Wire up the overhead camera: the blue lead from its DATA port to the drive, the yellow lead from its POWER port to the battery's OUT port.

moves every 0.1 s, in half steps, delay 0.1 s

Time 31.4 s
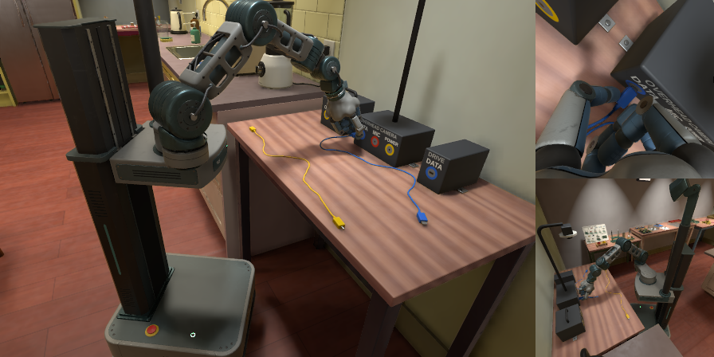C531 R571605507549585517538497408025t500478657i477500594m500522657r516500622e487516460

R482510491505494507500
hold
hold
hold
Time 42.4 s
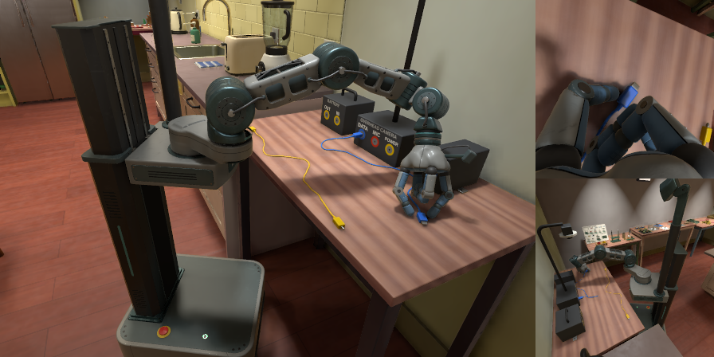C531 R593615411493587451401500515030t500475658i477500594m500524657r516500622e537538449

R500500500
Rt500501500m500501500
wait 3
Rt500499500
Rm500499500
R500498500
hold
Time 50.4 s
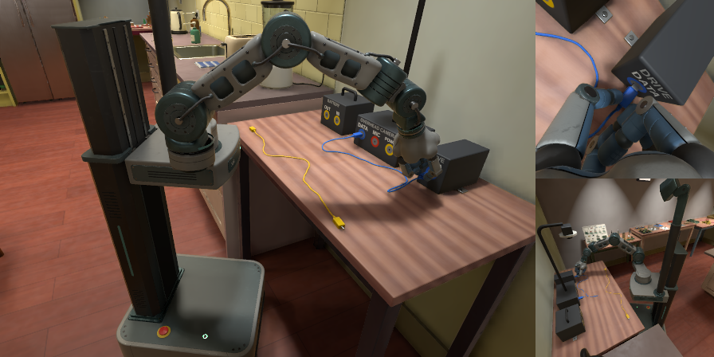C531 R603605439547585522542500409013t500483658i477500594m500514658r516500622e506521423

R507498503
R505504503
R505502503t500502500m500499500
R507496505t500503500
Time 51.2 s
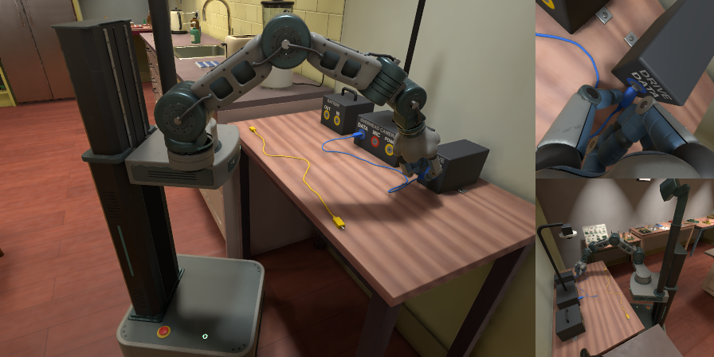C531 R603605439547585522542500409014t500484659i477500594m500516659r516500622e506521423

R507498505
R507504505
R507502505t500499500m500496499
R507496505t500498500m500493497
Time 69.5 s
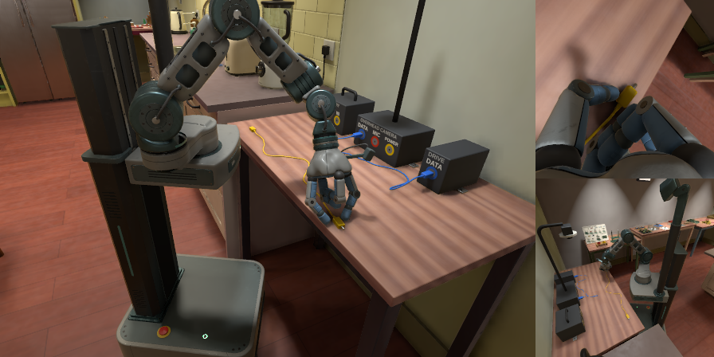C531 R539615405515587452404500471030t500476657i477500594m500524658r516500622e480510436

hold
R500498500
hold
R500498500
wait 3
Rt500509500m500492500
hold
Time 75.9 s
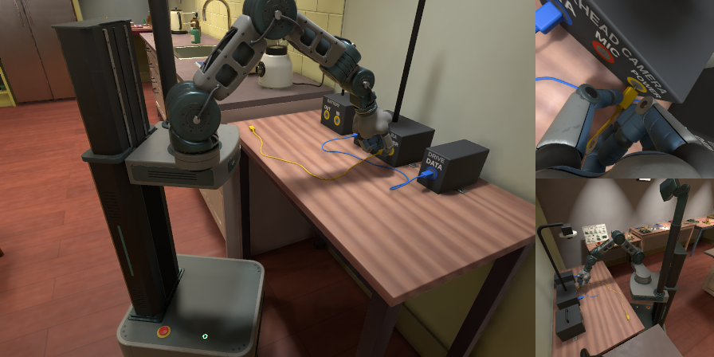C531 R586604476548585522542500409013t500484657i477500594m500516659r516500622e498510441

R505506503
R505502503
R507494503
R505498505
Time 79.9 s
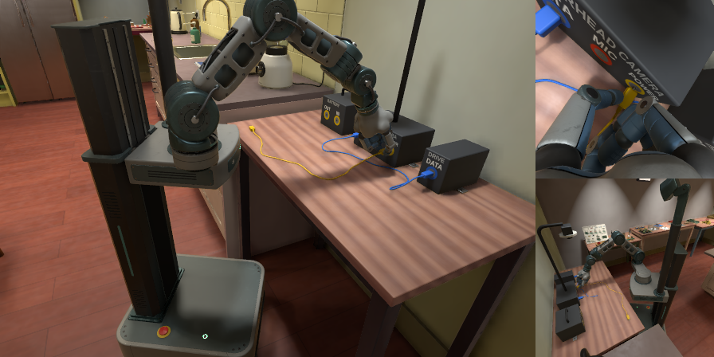C531 R587605476547585522542500409014t500486658i477500594m500519660r516500622e498511441

R507496503m500489494
R505502503
hold
hold
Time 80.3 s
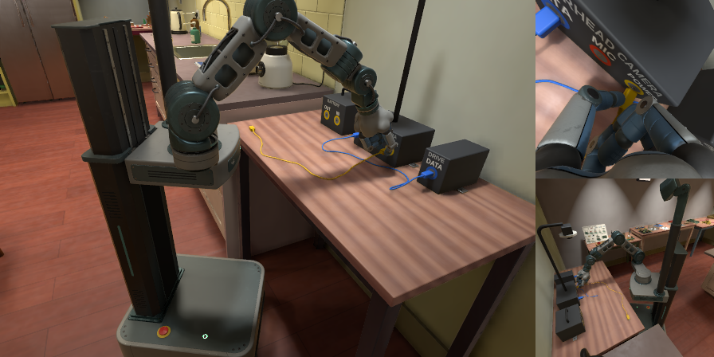C531 R587604476548585522542500409013t500487656i477500594m500519659r516500622e498511441

hold
Rt500489500m500501500
Rt500488499m500501500
Rt500489497
Rt500497500m500500501
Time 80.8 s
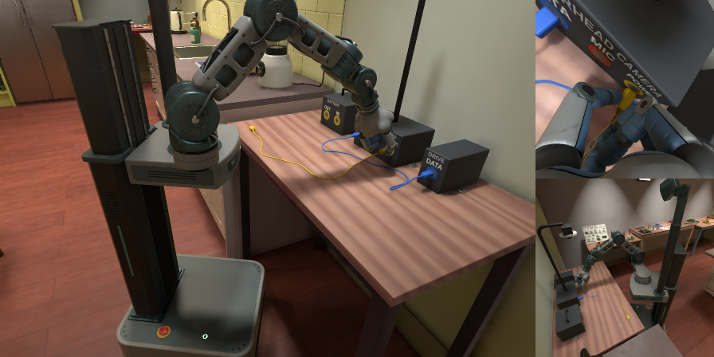C531 R588604477548585522542500409024t500478656i477500594m500520659r516500622e499511442

Rt500503501m500499500
Rt500505502m500499500
Rt500504501
hold
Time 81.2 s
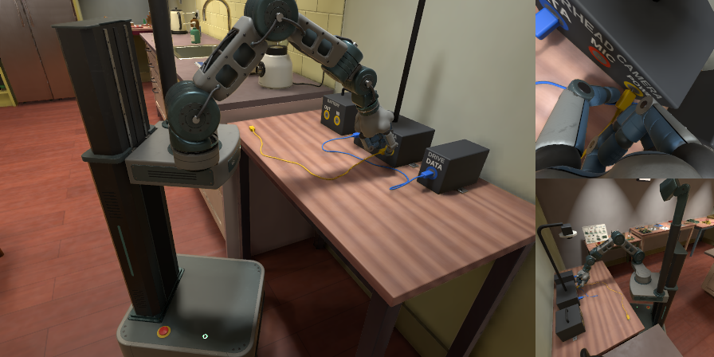C531 R588604477548585522542500409022t500479656i477500594m500520660r516500622e499511442

Rt500501500
hold
hold
R493504495500502502500
R484508493
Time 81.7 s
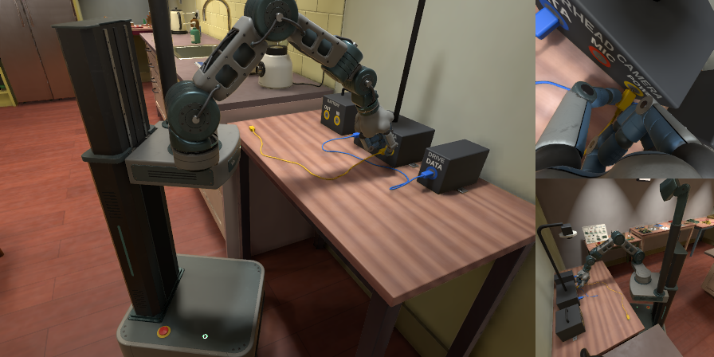C531 R587605477547585522541500409020t500481657i477500594m500520660r516500622e498511441

R482510491499500504500m500500499
R482508491t500499501m500501499
R489506494498500502500t500498501m500502499
Rm500502499
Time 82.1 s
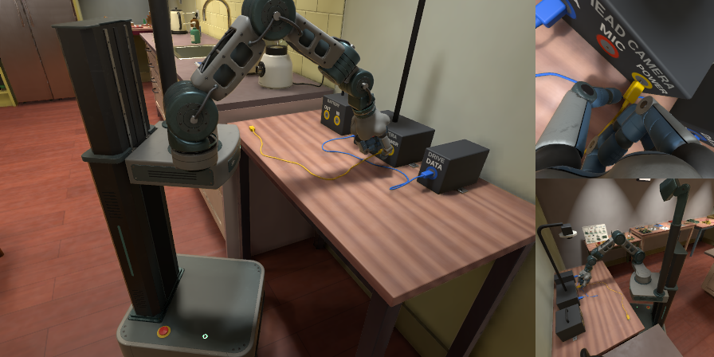C531 R583607475546586521541500409022t500480657i477500594m500520659r516500622e497511441

Rt500498500
Rt500499500
Rt500510500m500492500
Rm500492500
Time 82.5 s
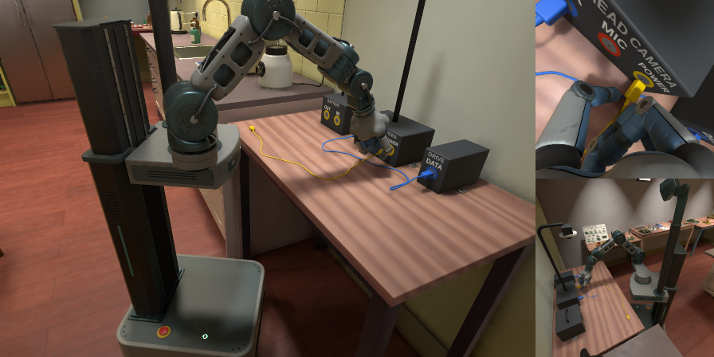C531 R583607475546587521541500409021t500481658i477500594m500520658r516500622e497511441

Rm500492500
Rm500493499
hold
Rm500496499
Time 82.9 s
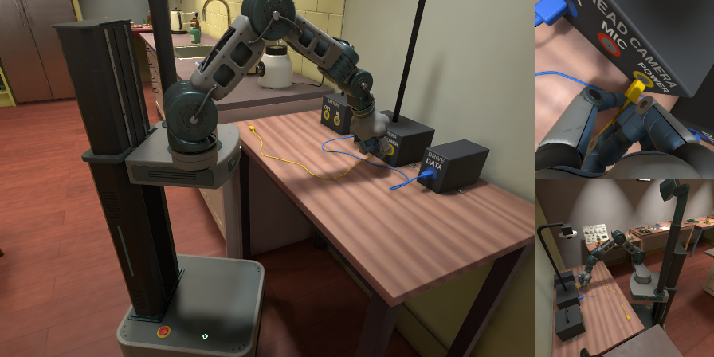C531 R583607475546587521541500409005t500488658i477500594m500511658r516500622e497511441

Rm500495499
Rm500493498
Rt500501499
Rt500503499m500493497
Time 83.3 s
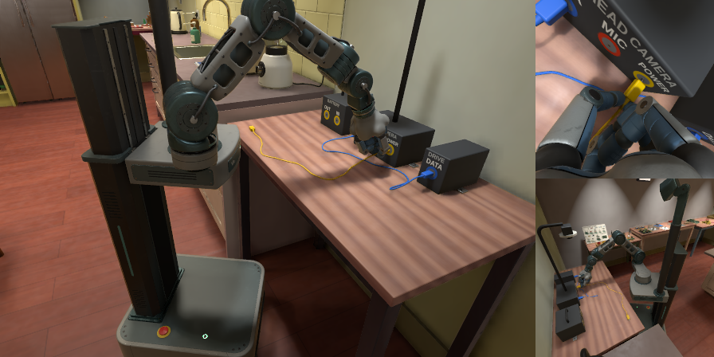C531 R583607475546587521541500409003t500487658i477500594m500509658r516500622e497511441

Rm500494496
Rt500505498m500495496
hold
hold
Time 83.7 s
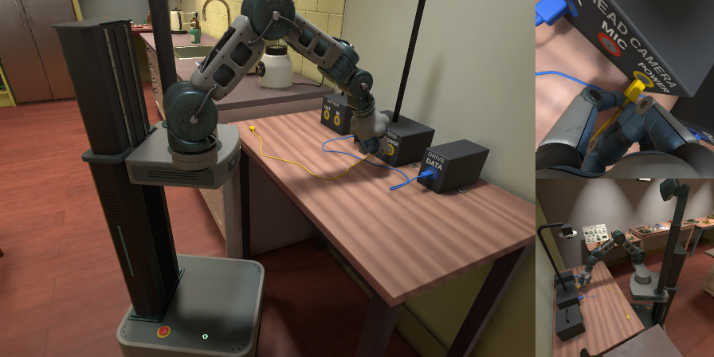C531 R583607475546587521541500409003t500488658i477500594m500510657r516500622e497511441

R504500501
R507500503
R511498504
R514496507t500499500m500499500
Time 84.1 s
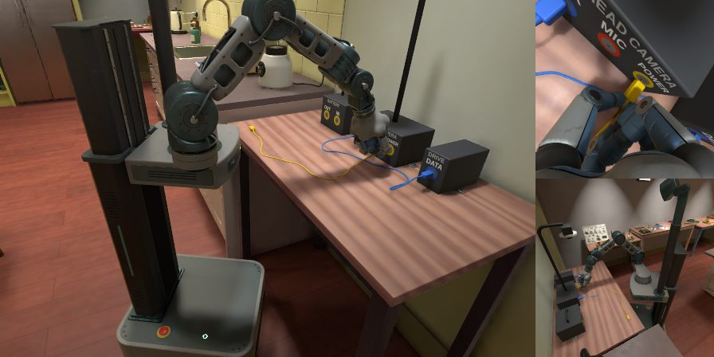C531 R584607475545587520541500409003t500489657i477500594m500510657r516500622e498511441

R516496509
R520496510
R523496512
R525496511t500501500
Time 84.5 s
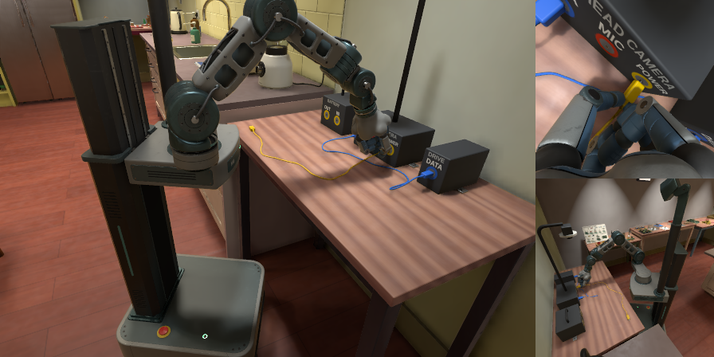C531 R584607475544588520541500409003t500488657i477500594m500510657r516500622e499511441

Rt500502501m500498500
R518498509
hold
hold
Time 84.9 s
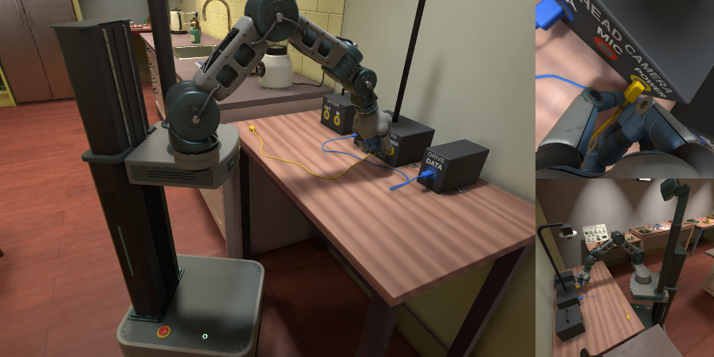C531 R585606476544587520541500409003t500488658i477500594m500510658r516500622e499511442

R511498504
R504498501
R504500501
Rt500500498m500499498
Rt500500497
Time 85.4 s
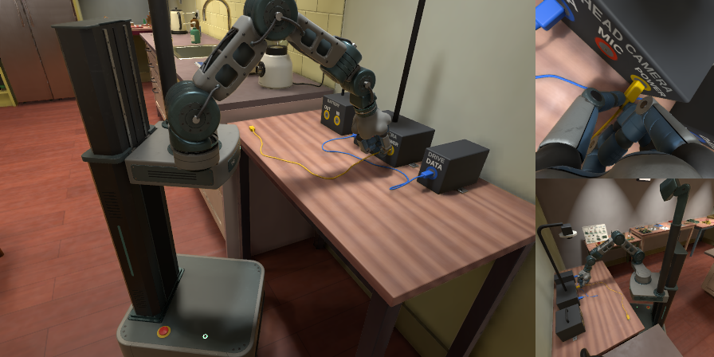C531 R585606476545587521541500409003t500488659i477500594m500510658r516500622e498511441

R505500503t500501496m500498497
Rt500489498m500508500
Rt500489497m500508500
Rt500490497m500508500
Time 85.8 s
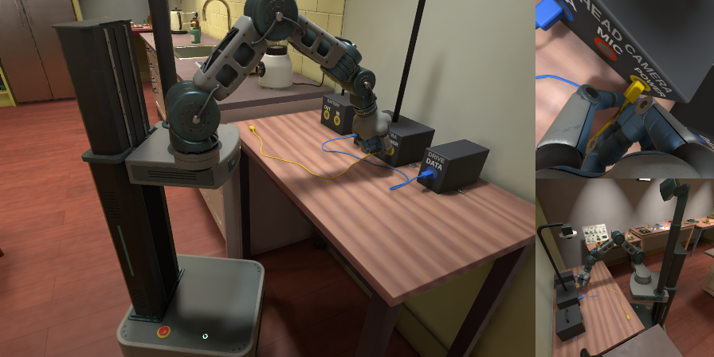C531 R585606476545587521541500409011t500482655i477500594m500512656r516500622e498511442

Rt500492502m500508500
Rt500497504m500509501
Rt500500503
Rt500502501
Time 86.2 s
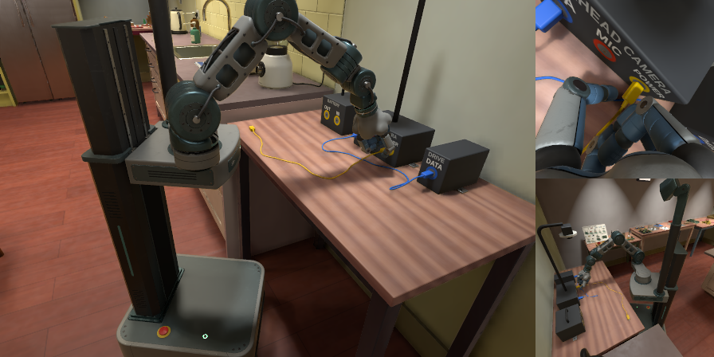C531 R585606476546587521541500409030t500473657i477500594m500522657r516500622e499511442

Rt500502501m500501501
hold
hold
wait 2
R489490494
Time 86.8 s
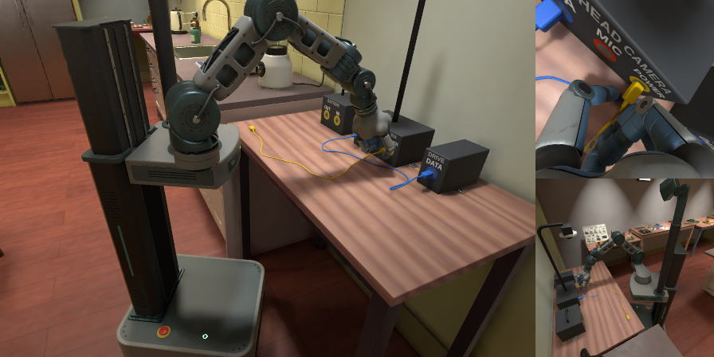C531 R585606476546587521541500409030t500476658i477500594m500524658r516500622e498511442

R474478491500498500500
R448466496500492500500
R427462511498484502500
R410470530498474502500
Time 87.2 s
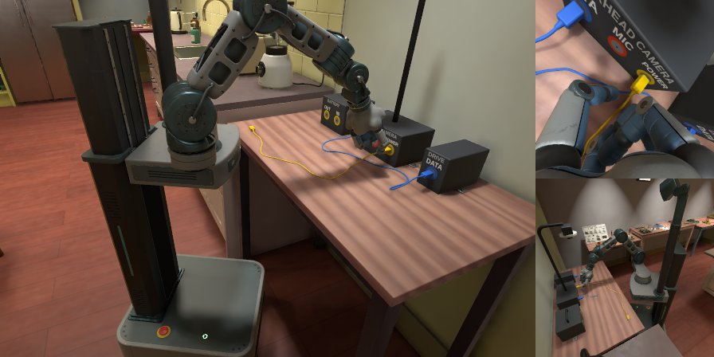C531 R575600476544587523546500411030t500476658i477500594m500524658r516500622e489505439

R402484552498466502500
R403496564499460504500
R406500572497458505500
R407502574497458505500e467494511
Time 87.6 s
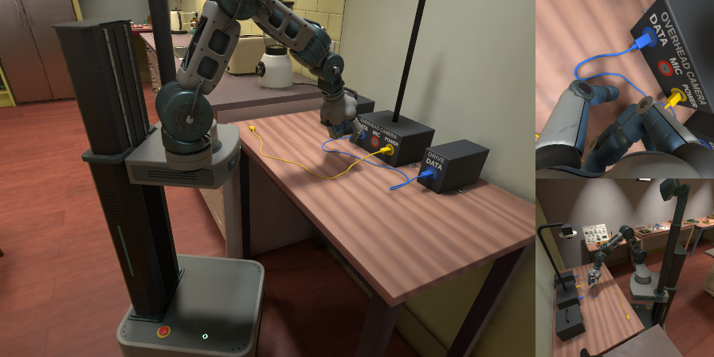C531 R555598489535588533569500427030t500476658i477500594m500524658r516500622e479500439

R407502574498458502500
R406502572498458502500
R408504571496458503500
R407504574496458503500
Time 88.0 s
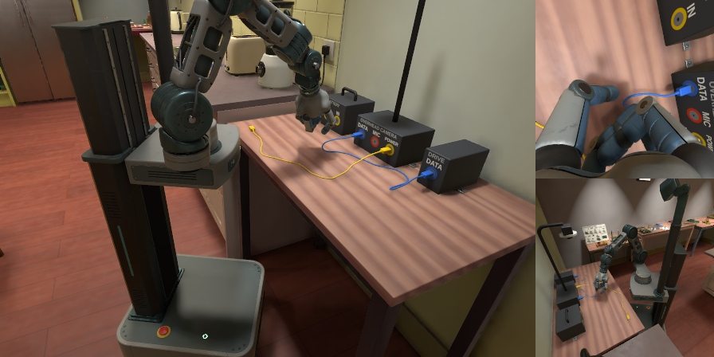C531 R534598504523589540588499452030t500476658i477500594m500524658r516500622e474499442

R407502574498460502500
R408502571498460502500e510490518
R409502573496458503500e519490523
R411502573496458503500e520492529
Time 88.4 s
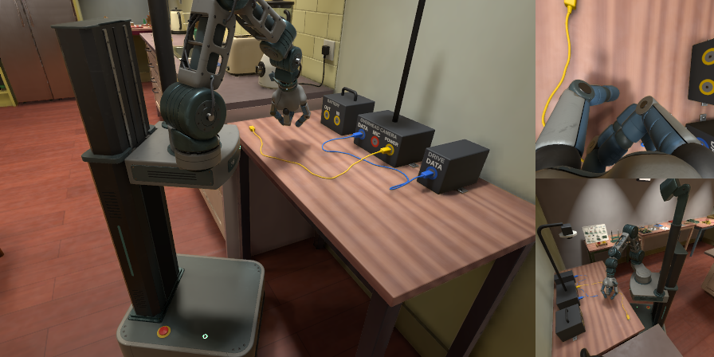C531 R514599521509590543598500481030t500476658i477500594m500524658r516500622e475497446

R406502572496458501500e522496536
R409506573498460500500e523498544
R413514573500462502500e525504552
R425532564507466503500e524508560
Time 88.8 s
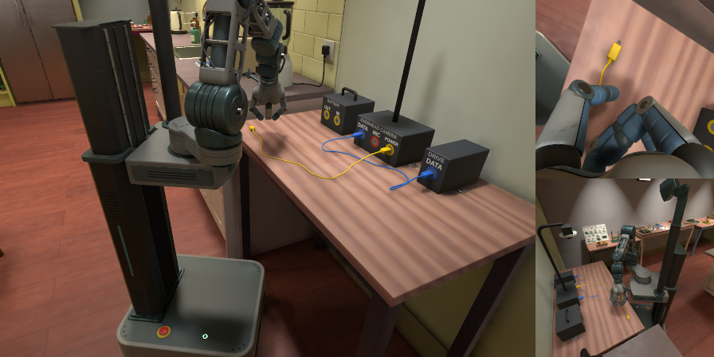C531 R494601536496591542599500511030t500476658i477500594m500524658r516500622e479497455

R443548552511474502500
R467548531513486502500
R487538515511496502500
R498522502509500502500
